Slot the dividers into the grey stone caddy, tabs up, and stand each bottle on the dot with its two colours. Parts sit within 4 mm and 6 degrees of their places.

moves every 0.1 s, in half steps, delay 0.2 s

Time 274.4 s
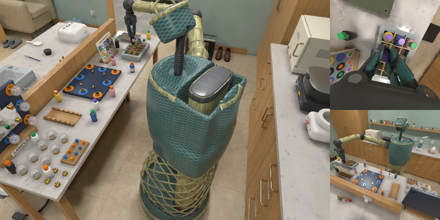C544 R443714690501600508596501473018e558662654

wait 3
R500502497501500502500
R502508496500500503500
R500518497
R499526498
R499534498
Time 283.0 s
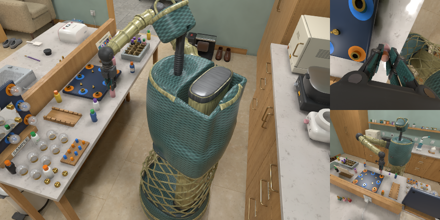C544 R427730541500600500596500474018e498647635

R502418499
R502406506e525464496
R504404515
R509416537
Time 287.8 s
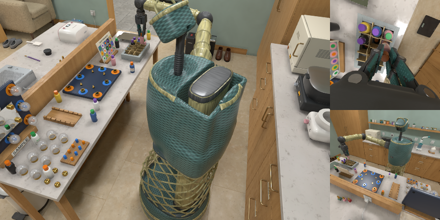C544 R463713684500600500596500474018e579667653

R499540498
R499544498
R500540497
R499534498
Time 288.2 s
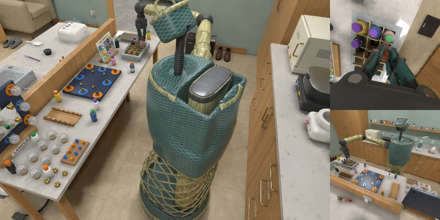C544 R463722684500600500596500474018e579670654

R499524498
R499514498e501512502
R500504497
R502502499
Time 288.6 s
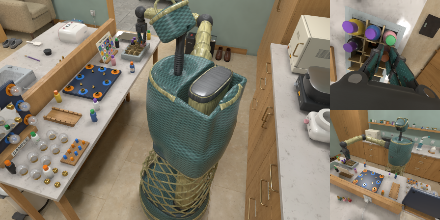C544 R463728684500600500596500474018e579672654

hold
hold
R499502498500500500512
hold
hold
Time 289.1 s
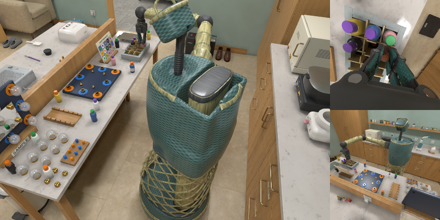C544 R463728684500600500596500474018e580673654

hold
R502486499
R502464499
R499448493
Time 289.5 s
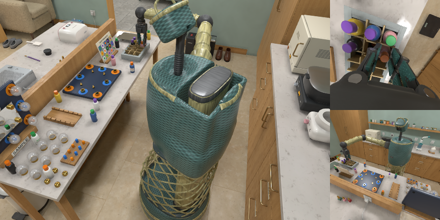C544 R463728684500600500596500474030e580672654

R495442481
R492456461
R487478439
R485494420
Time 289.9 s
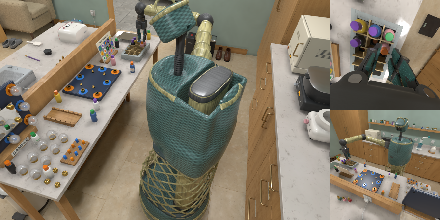C544 R463718682499600500596501473030e580669654

R483500404
R481500395e488500501
R481498392499500498500
R481500392
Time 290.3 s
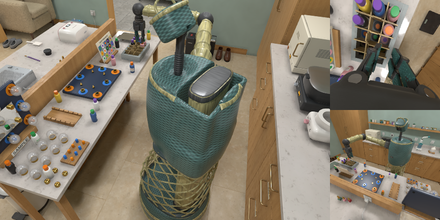C544 R459716664500600501596501474030e579668653

R483500394
R483498394
R480498394
R479498396e460486501
